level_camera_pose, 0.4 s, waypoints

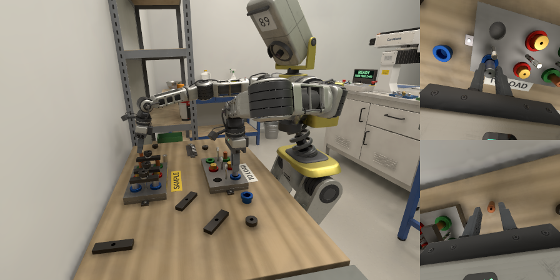R -339 370 960, -23 97 -4, -16 0 99, 35. L 77 366 734, 0 100 0, -16 0 99, 21. Base. Camera 440, -1 33 94, 100 4 0
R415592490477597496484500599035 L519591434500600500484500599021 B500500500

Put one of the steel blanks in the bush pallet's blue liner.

R415595490 L519594434500600500484500599000
